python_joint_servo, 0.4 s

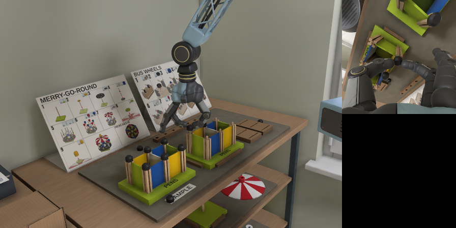R joints -25 46 10 100 -13 34 -11, 642 357 141, 0 0 -100, 61 79 0, 16, tips 0 -23 160, 30 94 176, 0 16 160, -30 102 174. Torso joints 619. Camera -377 849 627, 86 -36 -36, -40 -91 -5
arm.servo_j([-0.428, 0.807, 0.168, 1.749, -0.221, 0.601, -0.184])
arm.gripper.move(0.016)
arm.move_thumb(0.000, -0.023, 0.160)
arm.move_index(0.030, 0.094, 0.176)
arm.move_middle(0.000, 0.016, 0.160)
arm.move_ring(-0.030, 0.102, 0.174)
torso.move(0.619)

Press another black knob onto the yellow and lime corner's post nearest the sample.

arm.servo_j([-0.431, 0.822, 0.164, 1.747, -0.224, 0.587, -0.181])
arm.gripper.move(0.001)
arm.move_thumb(0.000, 0.001, 0.143)
arm.move_index(0.030, 0.095, 0.176)
arm.move_middle(0.000, -0.016, 0.138)
arm.move_ring(-0.030, 0.108, 0.170)
